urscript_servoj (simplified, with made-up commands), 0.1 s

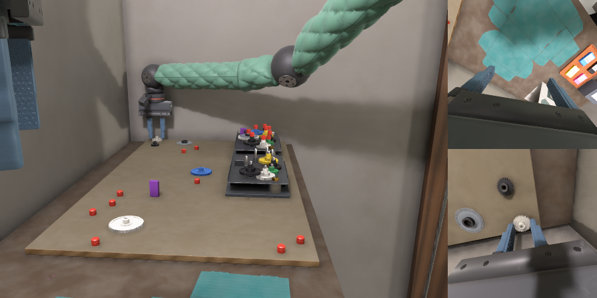R joints 2 55 28 51 45 -87 68, 446 -1082 833, 0 0 -100, 91 -42 0, 32. L joints 79 28 -85 103 80 -92 74, 739 -13 1094, 0 0 -100, 0 100 0, 110. Torso joints 836. Base. Camera 693 297 1153, -33 -91 -26, -94 34 0
right: servoj([0.0411, 0.9651, 0.4838, 0.8857, 0.7883, -1.5248, 1.1939])
right: rq_move(181)
left: servoj([1.3769, 0.4868, -1.4758, 1.7897, 1.3995, -1.6070, 1.2917])
left: rq_move(0)
set_torso([0.836])
set_base([0.000, 0.000, 0.0000])

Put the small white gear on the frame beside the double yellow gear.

right: servoj([0.0369, 0.9632, 0.4894, 0.8890, 0.7901, -1.5211, 1.1930])
right: rq_move(246)
set_base([0.000, 0.000, 0.0001])
